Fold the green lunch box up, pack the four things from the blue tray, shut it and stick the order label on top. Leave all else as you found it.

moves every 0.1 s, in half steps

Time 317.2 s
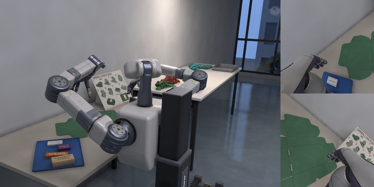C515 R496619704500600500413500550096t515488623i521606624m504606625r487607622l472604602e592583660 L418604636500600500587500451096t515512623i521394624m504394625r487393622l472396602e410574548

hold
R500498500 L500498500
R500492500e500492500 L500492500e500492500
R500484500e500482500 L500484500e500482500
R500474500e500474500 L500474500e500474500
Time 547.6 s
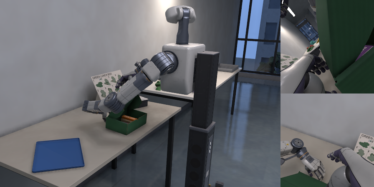C515 R475611706474591468414494551096t515487623i521605625m504606625r487607622l472604603e559603767 L453668707530590532438544435058t515490624i521417625m504417626r488417622l472414609e467610619

R508530495480500465500
R515534490482500467500
R522542486482500471500
R538556478488500481500t500499500
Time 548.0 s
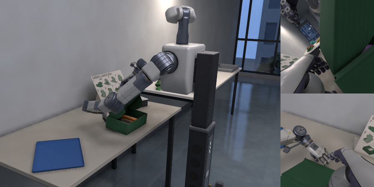C515 R480619703494590456416519550096t515486623i521605625m504606625r487607622l472604603e558604766 L453668707530590532438544435058t515490624i521417625m504417626r488417622l472414609e467610619

R555572468
R564584462501500502500
R559590463505500508500t499500500
R549588469511500517500e575534484
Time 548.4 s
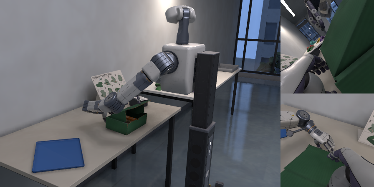C515 R491635696492590457415517550096t516487623i521605625m504606625r487607622l472604603e569612763 L453668707530590532438544435058t515490624i521417625m504417626r488417622l472414609e467610619

R541582475515500524500e574528482
R532572483518500529500t499501500e571526482
R525564487520500532500e568526476
R518556491520502535500e562522475
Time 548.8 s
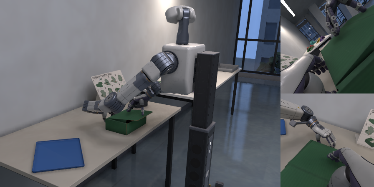C515 R496649693474591469414493551096t515487623i521605625m504606625r487607622l472604603e583617759 L453668707530590532438544435058t515490624i521417625m504417626r488417622l472414609e467610619

R510550494520502535500
R500544500518500533500t499501500
R488538507519500531500
R480534513519500531500t500504501
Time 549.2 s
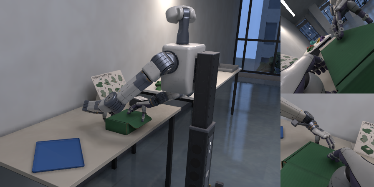C515 R496657694455587479418469549096t516485622i521605625m504606625r487607622l472604603e592620755 L453668707530590532438544435058t515490624i521417625m504417626r488417622l472414609e467610619

R472532515519500531500t499506501
R483528511520502532500e513512480
R501526502521502534500t497507502
R521528489520502532500t495507502
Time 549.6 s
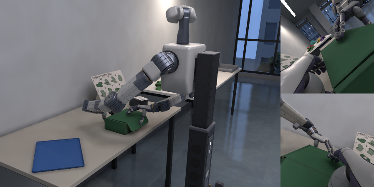C515 R495660694438578488426448543096t522487622i521605625m504606625r487607622l472604603e596622752 L453667707530590532438544435057t515490624i520418625m504417626r488417622l472414609e467609619

R534532479518502529500t492506501 Li502499500
R540522477t489505500
R538508478503502505500t489502500
R529492486493502488500t491501500
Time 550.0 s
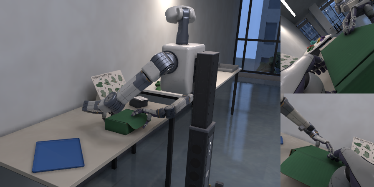C515 R502663690432573492431440541096t513492623i521605625m504607625r487609621l472604603e602624747 L452668707530590532438544435057t515490624i521417625m504417626r488417622l472414609e467610619

R518480491485502476500t497501500r500498501e505492508
R510480494485500472500t503497500e497492514
R501484497488500477500t505495500r500497501e491494513
R498490501492500486500r500496501e494498509
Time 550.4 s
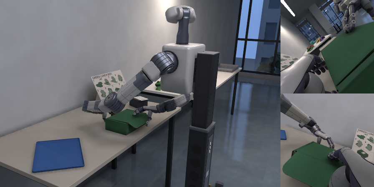C515 R505660688445582486423456546096t513489623i521605625m504607625r487609621l472604603e603623748 L453668707530590532438544435058t515490624i522417625m504417626r488417622l472414609e467610619

R500496500496500493500
R502500499
Rt501500500r500497501 Li499500500
hold
Rr500497501
hold
R497500499r500496500
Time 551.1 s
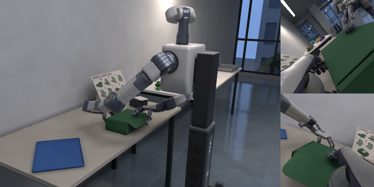C515 R505659688447583484422459546096t515488623i521605625m504607625r488607622l472604603e602623749 L453668707530590532438544435058t515490624i521417625m504417626r488417622l472414609e467610618

R496502500 L502500499
R492502503 L502500496
R489500502500502500500r500498501
R488498503501502502500r500499501 L502500496
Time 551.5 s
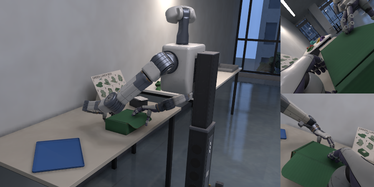C515 R504659688447583484422459547096t515488623i521605625m504607625r488605621l472604603e601623749 L453668706530590532438544435058t515490624i520417625m504417626r488417622l472414609e467610618

R488498503r500500501 L502500496
R489498505502500503500r500501500 Li501500500
R489496505501500506500
R492496505r500502500
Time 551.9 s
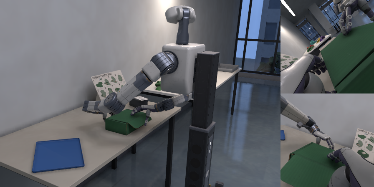C515 R502659689445582486423457547096t515485622i521605625m504607625r488605622l472604603e601623748 L453668706530590532438544435058t515490624i520417625m504417626r488417622l472414609e467610617

R493496504502500503500t500504502 Li502500500
Rt500505502
Rt500507503
Rt500508503 Li502500500
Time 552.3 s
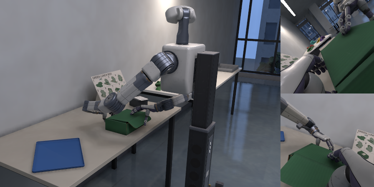C515 R501658689444582486423455546096t515484622i521605625m504607625r488607622l472604603e600623748 L453668706530590532438544435057t515490624i521417625m504417626r488417622l472414609e467610617

Rt500508503r500500499
hold
Rt499509503
hold
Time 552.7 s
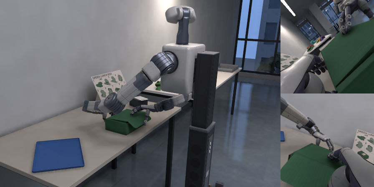C515 R501658689444582486423455546096t515485622i521605625m504607625r488608621l472604603e600623748 L453668706530590532438544435057t515490624i521418625m504417626r488417622l472414609e467610617

Rr499499501
Rt500509503
Rr499498501
Li502499501
R496498505502500503500t500509503
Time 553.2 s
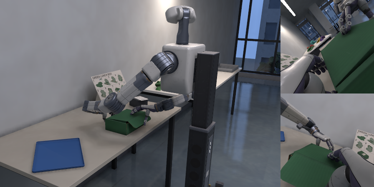C515 R501658689444582486423455546096t515487623i521605625m504607625r488608621l472604603e600623748 L453668706530590532438544435058t515490624i521417626m504417626r488417622l472414609e467610617

R494496506503500505500r499497501
R493492507505500508500
R490490506506502510500t500510503
R490490506507502512500 Li501500499
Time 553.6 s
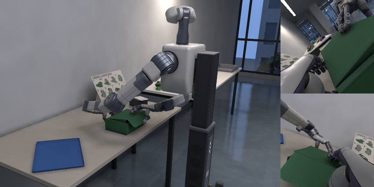C515 R500657690440579489426450544096t515487623i521605625m504607625r487606622l472604603e601623748 L453668706530590532438544435058t515490624i521417626m504417626r488417622l472414609e467610617

R488488507506500513500r500499500
R489488509506500513500
R489488509506500510500r500501500
R490490506505500508500r500502500
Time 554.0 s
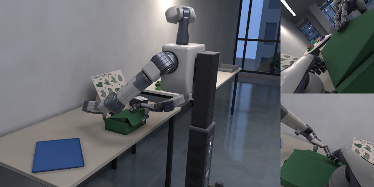C515 R499655691435576491429444542096t516488623i521605625m504607625r487605622l472604603e601623748 L453668706530590532438544435057t515490624i521418625m504417626r488417622l472414609e467610617

R490492506505500508500
R492494505504502507500t498508502 Li502498500
R493494504503502505500
R495496503t498506502
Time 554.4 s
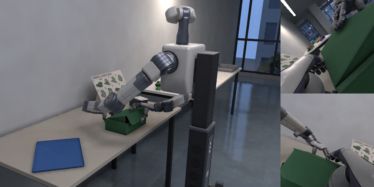C515 R498653691432573493431440541096t515491624i521605625m504607625r487607622l472604603e601623748 L453668706530590532438544435057t515490624i521418625m504417626r488417622l472414609e467610617

Rt499505501
Rt499504501
hold
Rt499506502i500497501m500496500r501496500l500497502 Li502498501
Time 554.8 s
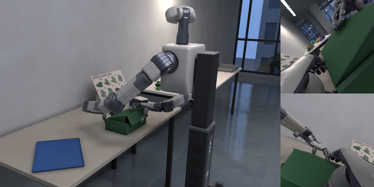C515 R497653692432573493431440541096t515490624i521605625m504606625r487607622l472603603e600623748 L453668706530590532438544435057t515490624i521418625m504417626r488417622l472414609e467610617

R495496503t500502501i500488501m500488500r501488500l500491505
R492492505501500502500t500501501m500488500l500491504
R486486508t500504501i500496500m500501500r500496499l500498501
R483482511t500520504i500501501m500502500e484496512 Li501499500
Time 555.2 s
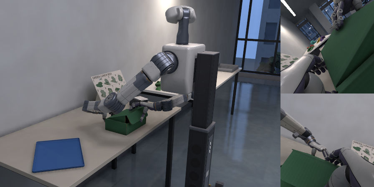C515 R496651692432573493431440541095t516487622i521595626m504598626r488596622l472596606e600623749 L453668706530590532438544435058t515490624i521417626m504417626r488417622l472414609e467610617

R480478513t500537506i499492503m500498501
R475478513500500500500t501546502i499484502m500491500 Li501499499
R473484514498500497500t501537500i499483502m500492500r500494501l500499501
R473490517496500493500t502529497i499482500m500493500r500493501
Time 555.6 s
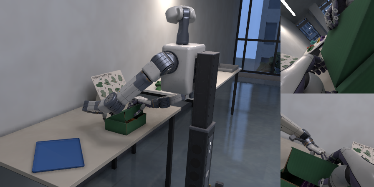C515 R492648695433574493431441541049t515524627i521585629m504591626r488594622l472597606e597623751 L453668706530590532438544435057t515490624i521418625m504417626r488417622l472414609e467610617

R471496518494500490500t500508497i500488498m500497500l500498501
R471502518493500488500t502523489i500474492m500476497r500496500l500498501
R475508516489500483500t500515493i500482495m500479498
R481512514489500479500t500512496i500486497m500482498 Li502498500
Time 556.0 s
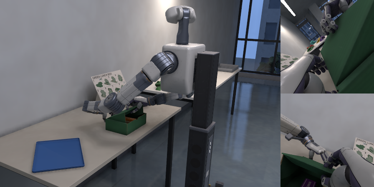C515 R487648697440579488426450544018t515534622i521564623m504571624r488589622l473594607e593622753 L453668706530590532438544435058t515490624i521417625m504417626r488417622l472414609e467610617

R489516509487500475500t500501499i500497500m500494500
R494518506485502472500t500499501i500503502m500497501
R498526504484502470500t501500500e473490514
R499530503485500472500t501502500i499502501
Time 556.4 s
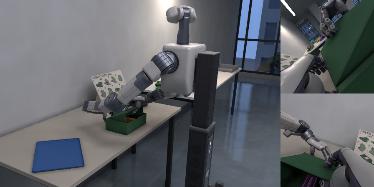C515 R486648698450585481420464549034t514523624i522567625m506577625r488589622l473594608e589621754 L453668706530590532438543434057t515490624i521418625m504417626r488417622l472414609e467610617

R499532503486498473500t501504500m499492500
R501536502489498474500i499499500 Li501497501
Rt502508500i500499500m498490501
R499534503493500481500
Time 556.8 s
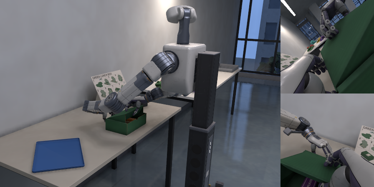C515 R487649697454586479418469549045t513515625i522571626m506580624r488589622l473594608e587620756 L453668706530590532438543434058t515490624i520417626m504417626r488417622l472414609e468610617

Rt502510499m498489501 Li502498500
hold
Li503498499
hold
